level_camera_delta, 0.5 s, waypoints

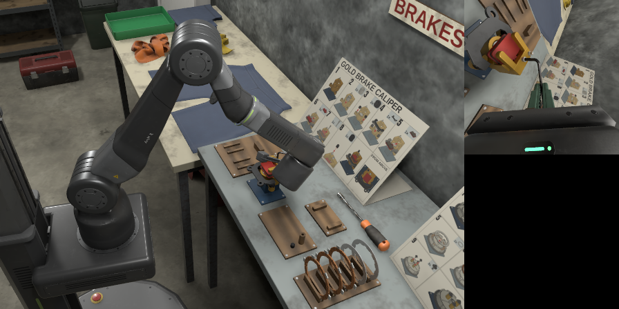R 211 819 935, 23 50 84, 12 -87 48, 4. Base. Camera 970, 2 66 75, 100 -2 0

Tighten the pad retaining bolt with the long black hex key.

R494501488500522501496 B500500500
